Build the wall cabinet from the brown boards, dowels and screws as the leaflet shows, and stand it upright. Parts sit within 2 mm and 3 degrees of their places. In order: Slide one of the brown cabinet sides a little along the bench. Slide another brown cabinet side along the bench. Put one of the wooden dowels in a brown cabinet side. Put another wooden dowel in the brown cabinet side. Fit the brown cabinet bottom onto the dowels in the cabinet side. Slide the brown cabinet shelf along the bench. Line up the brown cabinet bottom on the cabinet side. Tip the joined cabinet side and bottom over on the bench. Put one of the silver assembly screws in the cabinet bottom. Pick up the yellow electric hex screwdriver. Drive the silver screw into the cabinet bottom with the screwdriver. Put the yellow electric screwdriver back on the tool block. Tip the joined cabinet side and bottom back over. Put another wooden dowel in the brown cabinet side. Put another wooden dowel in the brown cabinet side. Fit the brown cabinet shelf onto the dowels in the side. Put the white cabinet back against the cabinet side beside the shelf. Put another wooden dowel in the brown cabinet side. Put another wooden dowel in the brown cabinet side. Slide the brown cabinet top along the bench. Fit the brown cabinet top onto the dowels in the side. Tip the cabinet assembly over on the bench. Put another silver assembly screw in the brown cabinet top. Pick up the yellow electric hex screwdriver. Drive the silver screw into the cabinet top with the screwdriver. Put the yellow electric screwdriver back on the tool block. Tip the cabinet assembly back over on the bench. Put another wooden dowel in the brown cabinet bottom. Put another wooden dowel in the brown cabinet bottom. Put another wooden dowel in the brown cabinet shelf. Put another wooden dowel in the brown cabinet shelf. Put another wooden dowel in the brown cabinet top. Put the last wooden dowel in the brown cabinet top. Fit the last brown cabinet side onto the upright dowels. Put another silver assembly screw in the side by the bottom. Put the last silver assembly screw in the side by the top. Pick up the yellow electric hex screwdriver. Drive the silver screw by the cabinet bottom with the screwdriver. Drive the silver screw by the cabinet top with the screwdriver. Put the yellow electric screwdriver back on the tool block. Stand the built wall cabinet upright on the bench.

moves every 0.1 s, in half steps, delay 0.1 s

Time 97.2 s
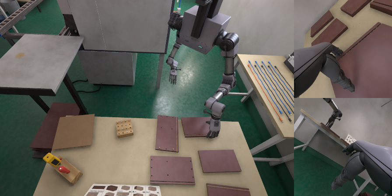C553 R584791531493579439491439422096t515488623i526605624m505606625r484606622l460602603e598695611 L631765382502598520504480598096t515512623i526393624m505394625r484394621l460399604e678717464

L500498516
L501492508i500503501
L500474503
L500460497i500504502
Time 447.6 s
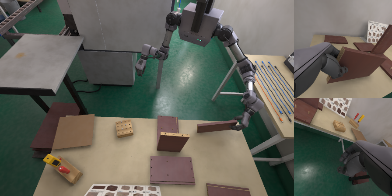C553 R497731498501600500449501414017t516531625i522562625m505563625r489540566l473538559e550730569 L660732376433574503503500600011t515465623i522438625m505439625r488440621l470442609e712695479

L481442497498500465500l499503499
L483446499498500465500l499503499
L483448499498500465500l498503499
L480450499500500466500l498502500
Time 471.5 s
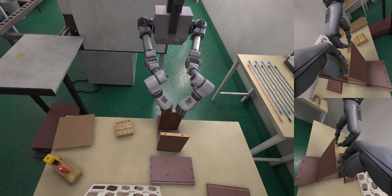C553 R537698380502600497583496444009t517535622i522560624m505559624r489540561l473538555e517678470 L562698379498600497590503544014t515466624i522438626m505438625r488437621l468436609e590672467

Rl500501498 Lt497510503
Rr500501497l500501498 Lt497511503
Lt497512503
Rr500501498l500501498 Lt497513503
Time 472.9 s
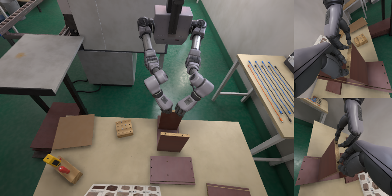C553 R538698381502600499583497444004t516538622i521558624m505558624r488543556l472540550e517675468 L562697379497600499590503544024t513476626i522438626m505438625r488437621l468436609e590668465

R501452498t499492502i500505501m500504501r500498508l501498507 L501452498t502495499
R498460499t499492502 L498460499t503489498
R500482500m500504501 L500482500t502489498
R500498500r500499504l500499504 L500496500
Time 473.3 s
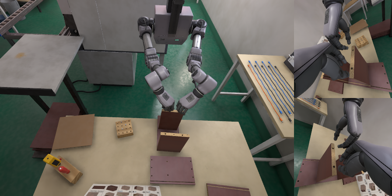C553 R539689380503600498583497444014t515532624i522562625m505561625r489541563l473538557e517670467 L562689379497600499590503544021t514473625i522438626m505438625r488437621l468436609e591664464

hold
hold
R498498499 L499498502
R497496500 L497498500
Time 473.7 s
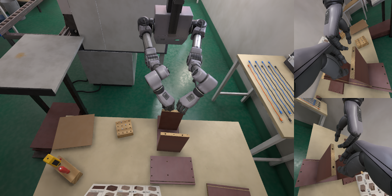C553 R539689380503600498583497444016t515531624i522563625m505562625r489540566l473537560e517670467 L562689379497600499590504544017t515469624i522438626m505438625r488437621l468436609e591664464

R498496499 L497498500
hold
R500502500
hold
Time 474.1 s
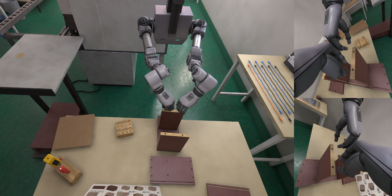C553 R538688380503600498583497444016t515531624i522563625m505562625r489540566l473537560e517670467 L562688379497600499590503544017t515469624i522438626m505438625r488437621l468436609e590663464

hold
hold
L500502500
L500504500
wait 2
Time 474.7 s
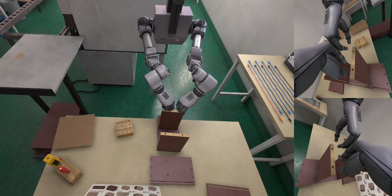C553 R538688380503600498583497444016t515531624i522563625m505562625r489540566l473537560e517670467 L562689379497600499590503544017t515469624i522438626m505438625r488437621l468436609e590664464

hold
B501498497
B506491489
B512482476
B518472463
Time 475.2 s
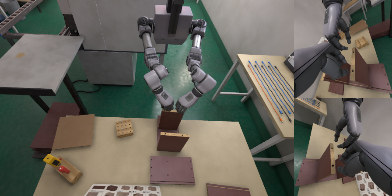C553 R533689380503600498582497442016t515531624i522563625m505562625r489540566l473537560e510670466 L556689378497600499591503542017t515469624i522438626m505438625r488437621l468436609e584664461

B523463452
B526456444
B529450437
B532446431
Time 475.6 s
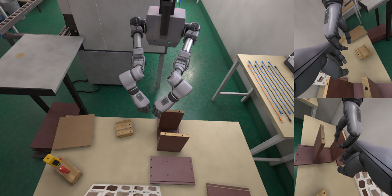C553 R489689375502600497572496431016t515531624i522563625m505562625r489540566l473537560e477670465 L512689370497600499596503528017t515469624i522438626m505438625r488437621l468436609e549663448

B533443427
B533443427
B532444429
B532446430
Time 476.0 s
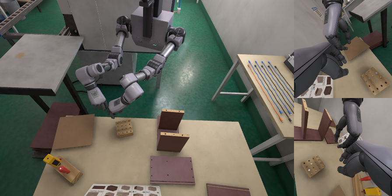C553 R426688381502600497555496417016t515531624i522563625m505562625r489540566l473537560e433670471 L447689371497600500600503507016t515469624i522438626m505438625r488437621l468436609e500663439

B529452437
B525458445
B520466456
B516474466
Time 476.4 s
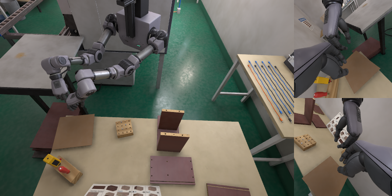C553 R375688397501600497539496408016t515531624i522563625m505562625r489540566l473537560e401670483 L394689383497600501599503488016t515469624i522438626m505438625r488437621l468436609e461663440

B511483478
B505493490
hold
hold
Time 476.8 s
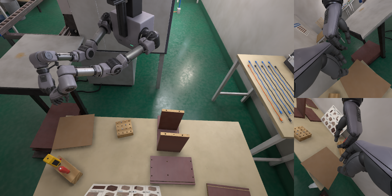C553 R360688404501600497534497406016t515531624i522563625m505562625r489540566l473537560e394670487 L378689389497600501598503483016t515469624i522438626m505438625r488437621l468436609e452663441

R500500500
hold
hold
hold
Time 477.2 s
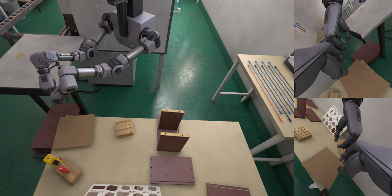C553 R361688404501600497534497406016t515531624i522563625m505562625r489540566l473537560e394670486 L379689389497600501598504483016t515469624i522438626m505438625r488437621l468436609e452664441

L511524496500498506500t500501500i500498500m500498500r500498500l500499500
L522552492500494513500t500503500i500496500m500496500r500496500l499497500
L533576491500490518500
L537588490500490521500
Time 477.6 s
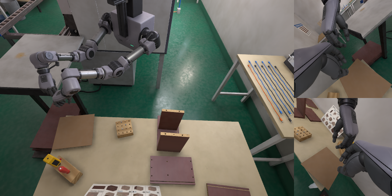C553 R361688404501600497534497406016t515531624i522563625m505562625r489540566l473537560e394670486 L381696388490600500599510486021t515471624i522435626m505435625r488434621l468434609e456677442

L540594487502490523500t500501500m500499500
L540594487499488523500
L539592488499488523500
L540594489501490524500
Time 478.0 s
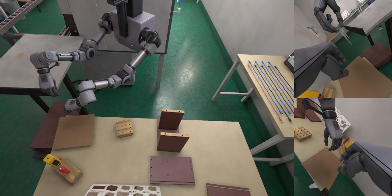C553 R361688404501600497534497406016t515531624i522563625m505562625r489540566l473537560e394670486 L389715385474597499596526494023t515472624i522434626m505434625r487433621l468433609e469698447

L539592488502490523500
L539592488500488521500
L539594488499488523500
L539592488499488523500
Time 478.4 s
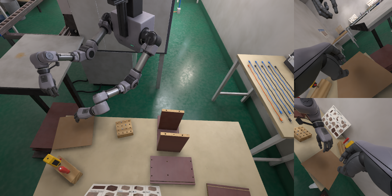C553 R361689404501600497534497406016t515531624i522563625m505562625r489540566l473537560e394670486 L397735382458591497591542502024t515472624i522434626m505434625r487433621l468433609e482711450

L540596487501488524500
L539592488501490524500
L532576490500492518500
L524556494500494513500
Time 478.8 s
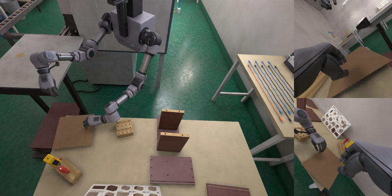C553 R361689404501600497534497406016t515531624i522563625m505562625r489540566l473537560e394670486 L405754380444583493582556509024t515472624i522434626m505434625r487433621l468433609e493715450

L511530496499496507500
L503510500
hold
hold
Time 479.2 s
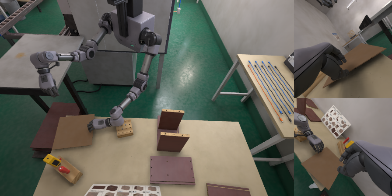C553 R361689404501600497534497406016t515531624i522563625m505562625r489540566l473537560e394670486 L407760379440580492579560511024t515472624i522434626m505434625r487433621l468433609e495716450

hold
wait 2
L500498500
hold
hold
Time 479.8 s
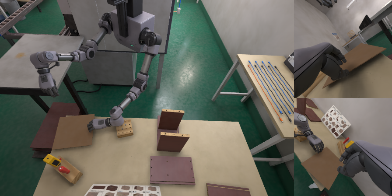C553 R361689404501600497534497406016t515531624i522563625m505562625r489540566l473537560e394670486 L407759379441580492579560510024t515472624i522434626m505434625r487433621l468433609e495716450

hold
L498506499
L496514499
L493522496
L491524498502500501500
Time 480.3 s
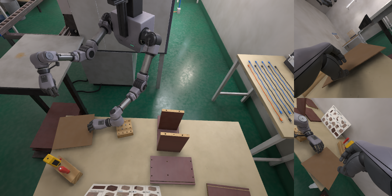C553 R361689404501600497534497406016t515531624i522563625m505562625r489540566l473537560e394670486 L406761379441580492579560510024t515472624i522434626m505434625r487433621l468433609e493714448

L491520498
L491516498
L490510499
L488504498
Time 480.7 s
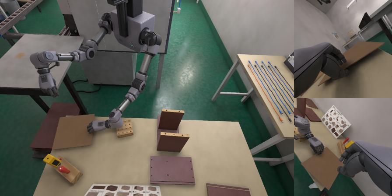C553 R361689404501600497534497406016t515531624i522563625m505562625r489540566l473537560e394670486 L404766378440580492579560511024t515472624i522434626m505434625r487433621l468433609e491711446

L488502498
L488500498
L490500499
L493500499
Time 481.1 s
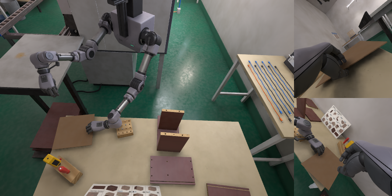C553 R361689404501600497534497406016t515531624i522563625m505562625r489540566l473537560e394670486 L402766378440580492579560511024t515472624i522434626m505434625r487433621l468433609e488709444

Lt501501500
hold
Li500503500m500502500r500501500l500501500
Lt500501500i499506500m500505500r500504500l501504500
